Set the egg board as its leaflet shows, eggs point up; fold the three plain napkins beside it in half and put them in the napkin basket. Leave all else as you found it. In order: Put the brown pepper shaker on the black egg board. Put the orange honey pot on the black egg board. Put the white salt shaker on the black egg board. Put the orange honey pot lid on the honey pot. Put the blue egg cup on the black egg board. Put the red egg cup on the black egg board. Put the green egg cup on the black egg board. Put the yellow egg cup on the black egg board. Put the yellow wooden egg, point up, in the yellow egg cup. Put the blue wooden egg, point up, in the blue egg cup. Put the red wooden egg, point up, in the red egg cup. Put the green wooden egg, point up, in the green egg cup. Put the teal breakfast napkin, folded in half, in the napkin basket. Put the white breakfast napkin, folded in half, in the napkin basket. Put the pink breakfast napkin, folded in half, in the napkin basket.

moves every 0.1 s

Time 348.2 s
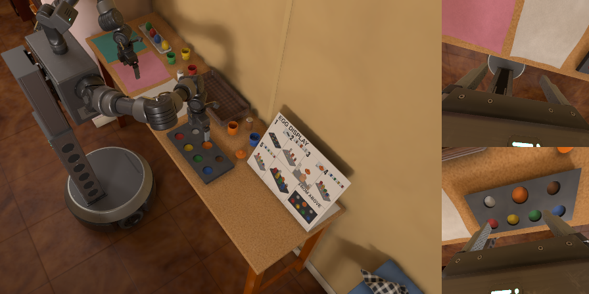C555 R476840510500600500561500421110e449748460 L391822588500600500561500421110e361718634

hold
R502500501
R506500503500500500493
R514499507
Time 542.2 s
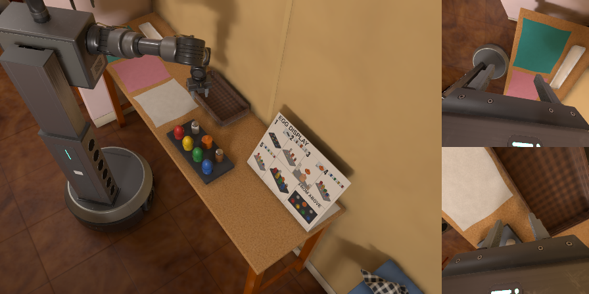C555 R473840567497599512597500525054e472726513 L323798676500600500583500556084e270697658

R483501551497494499500 L504506513
R482501551497494499500 L503507513
R482501550497494499500 L503507513500500500495
R481500550498494499500 L503507513
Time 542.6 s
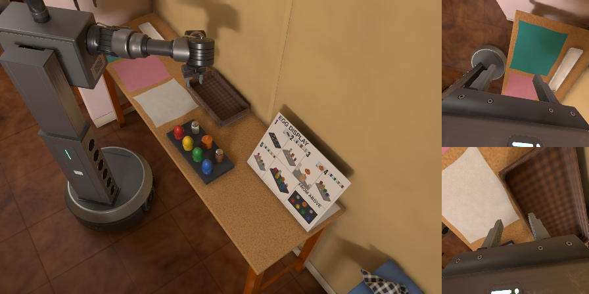C555 R467841586498600508595500532054e481740530 L324800681500600500583500556079e272700660

R481500550497494499500 L504507513500500500497
R482500550497495499500 L504507513
R483501547497495499500 L503506513e502512507
R489501530 L502504508
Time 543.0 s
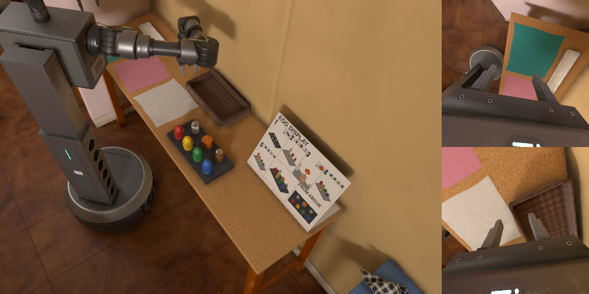C555 R458841609498600503591500541054e484759552 L326803687500600499583501556076e275704662

Re500504514
hold
hold
hold
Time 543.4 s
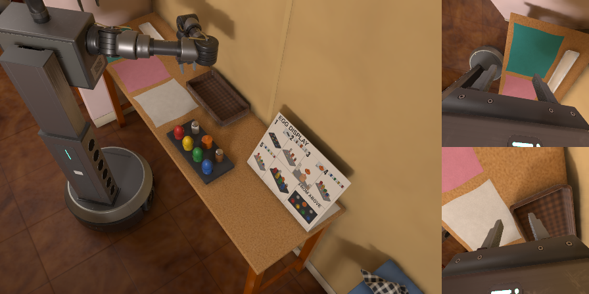C555 R458841609499600503591500541054e484760555 L326803687500600500583500556076e275705662

R500500501
hold
L499501501
L499501501
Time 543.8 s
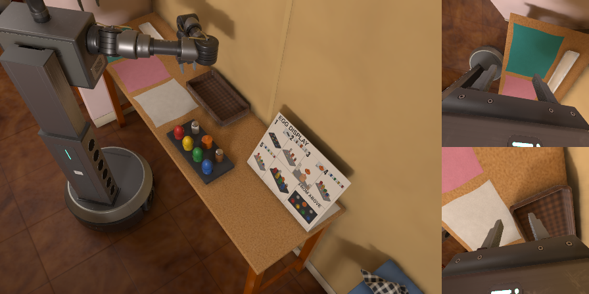C555 R458841610499600503591500541054e484760555 L326804687500600500583500556076e275705662

L499500500
hold
hold
R494501514499498500500e499501520 L501502504500500500497
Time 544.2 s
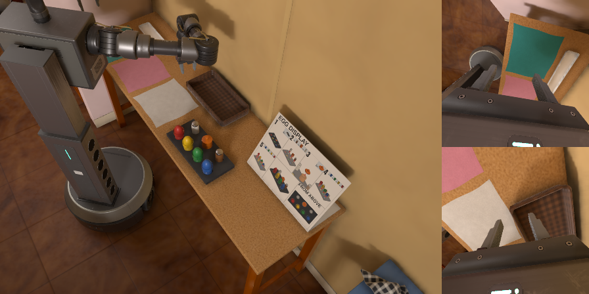C555 R458841610499600503591500541054e484760555 L326804687500600500583500556076e275705662

R488500529498496499500e498500539 L502504508
R483498538498495499500e495497550 L503506511
R477498539498496499500e492494552 L503507513500500499497
R469496538499497499500e488493555 L503507513500500499494
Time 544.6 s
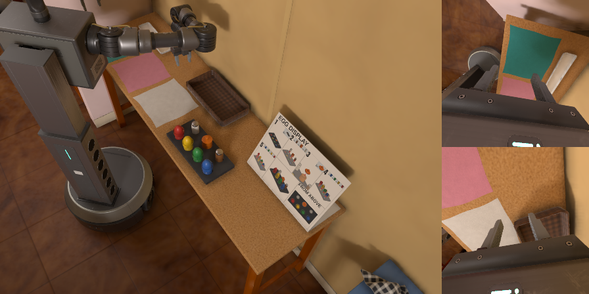C555 R449841626500600500589500546054e482759574 L327806692500600500583500556067e277708663

R462494534500497499500e485490554 L503507512
R457492532500497500500e482484553 L503506513
R456492531500497500500e478477553 L503506513
R456492532500497500500e474473553 L504507513501500500495
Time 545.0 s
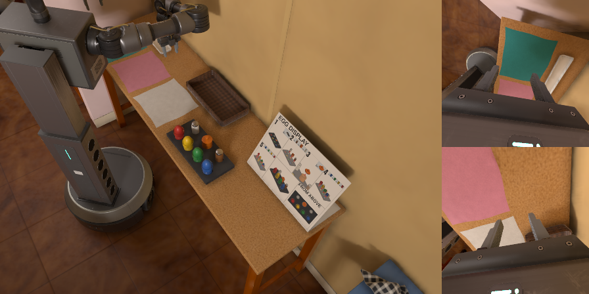C555 R433838638500600500587500550054e474753598 L329809697500600499583500556067e280711664

R457493532500497500500e469473550 L503507514
R457493531500497501500e466474546 L503506513500499500497
R456492531500497501500e465482542 L503507512
R456491531500497500500e462486540 L504507513500500500497
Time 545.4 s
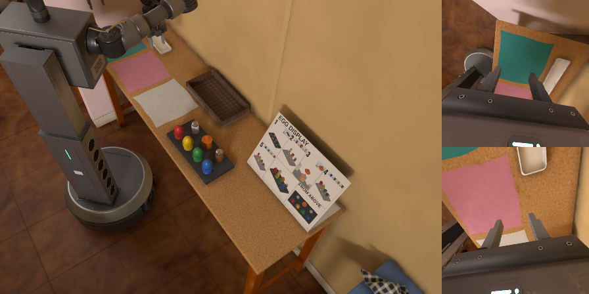C555 R412834653500600500584500554054e459742618 L330812703500600500582500557056e284715665

R456492530500497500500e461489536 L504508513
R455490528500497500497e461489532 L504507513501500500497
R453487524e458484529 L503506513
R453484521e457480525 L504506513500500500497
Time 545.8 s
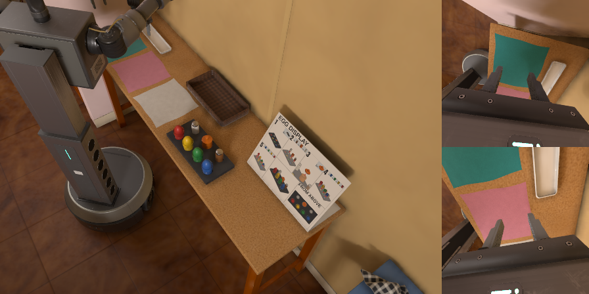C555 R393830664500600500582500557051e441737633 L332815709500600500582500557050e289720666

R453482518 L503507512
R453482516500500500497 L503506512
R456483515 L504506512
R461485513e464490512 L503506511500500500496
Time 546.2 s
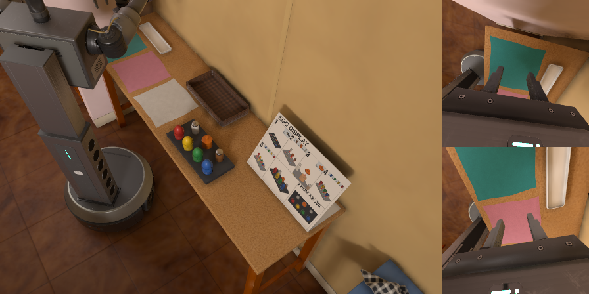C555 R373822671501600500582500557048e423731641 L333818714500600499582500557046e294726666

R467488510e470485507 L503505509
R475491508e475485504 L502503506501500500500
R484493505e484490502 L502501504
R492496503501500500497 L501501502
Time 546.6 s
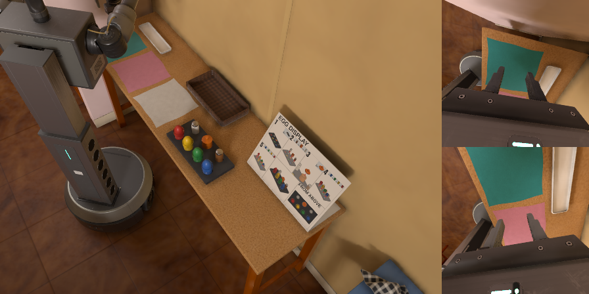C555 R364818674501600500582500557048e412726643 L334819717500600500582500557046e297729665

R496499501501500501497
R499500501500500501500
hold
hold
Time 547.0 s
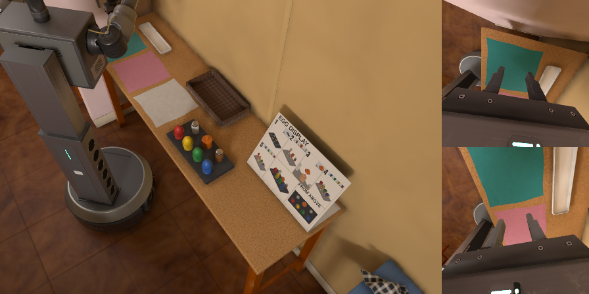C555 R363818675500600500582500557045e411726643 L334820717500600500582500557046e297729665

hold
hold
hold
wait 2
L500499499
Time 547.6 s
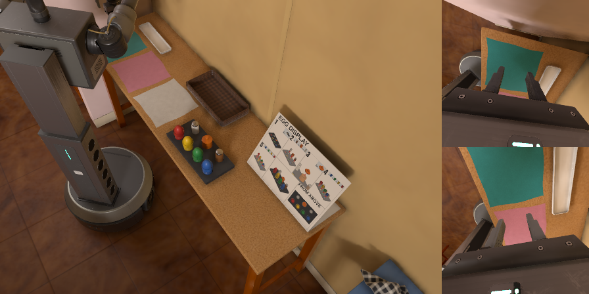C555 R363819675500600500582500557045e411726643 L334819717500600500582500557046e297729665

hold
L500499499
hold
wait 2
R500502499e499502500 L500503500e501504500
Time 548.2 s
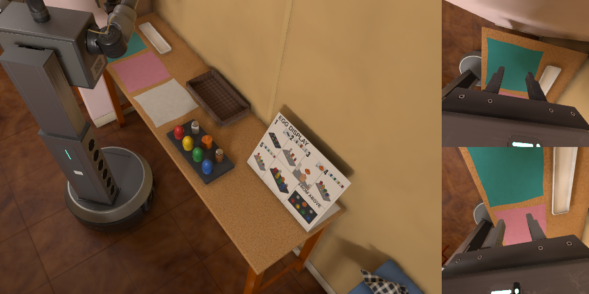C555 R363819675500600500582500557045e411726643 L334819717500600500582500557046e297729665

R500509499e499508500 L500509500e501510500
R500517500e499516500 L500517500e500517500
R500523500e500523501 L500523500e500522500
R500526500e500526501 L500527500e500525501
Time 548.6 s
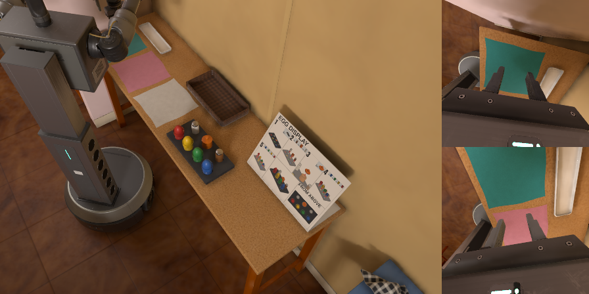C555 R363825674500600500582500557045e411732643 L334826717500600500582500557046e297735665

R500524500e500523501 L500523500e500523500
R500521500e499521500 L500520500e500521500
R500520500e500520500 L500520500e500520500
R500519499e500519500 L500519499e500519500
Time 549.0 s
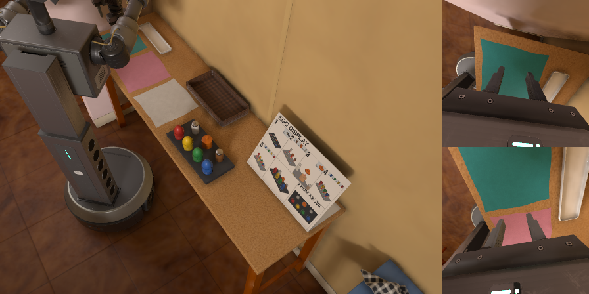C555 R363835675500600500582500557045e411742644 L334836717500600500582500557046e297745666

R500518500e500519500 L500518500e500518500
R500518500e500519500 L500518500e500519500
R500515500e500517499 L500516500e500517499
R500508500e500510499 L500509500e500511499
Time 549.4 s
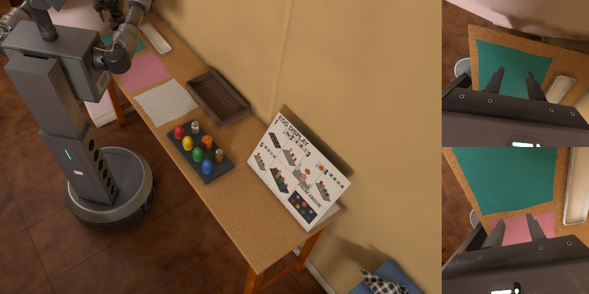C555 R363843675500600500582500557045e411750643 L334844717500600500582500557046e297753665

hold
hold
L499500499
hold
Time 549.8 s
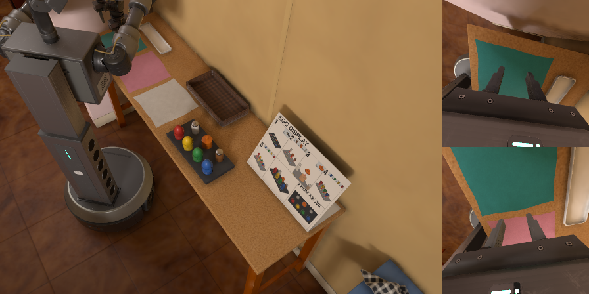C555 R363843674500600500582500557045e411751643 L334844717500600500582500557046e297754665

R500501500
R500503500 L500502500
R500506499 L500505500
R500511500 L500511500
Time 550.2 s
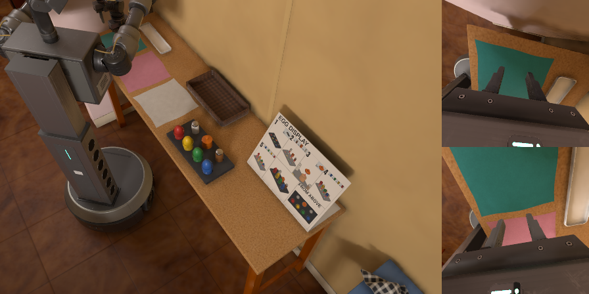C555 R363845674500600500582500557045e411752643 L334845717500600500582500557046e297754666

R499517500 L499518500
R499524500 L499523500
R499528500 L499527500
R499528500 L499527500
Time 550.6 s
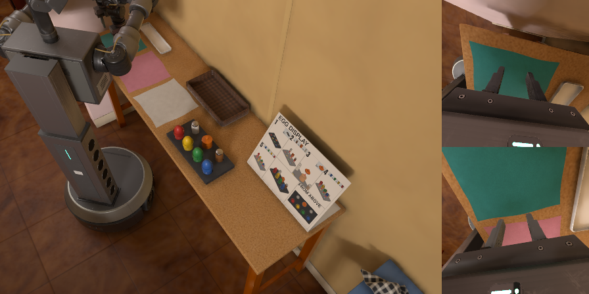C555 R363854675500600500582500557045e410759645 L334854717500600500582500557046e298761667

R499527500 L499526499
R499524500 L499523500500500500500
R500520500 L499519500
R500516500 L499516500
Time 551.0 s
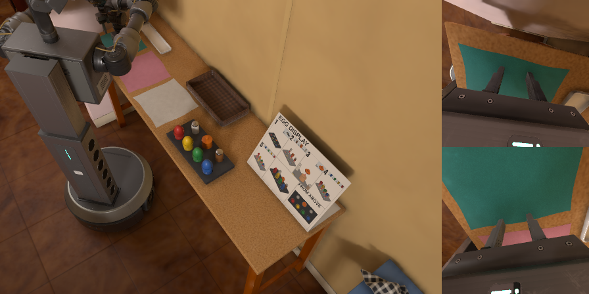C555 R363864675500600500582500557045e409766646 L333864717500600500582500557046e298768667

R500512500e496506501 L499512500
R499509499 L500509499
R499505499 L500505500
R500502500 L500502500
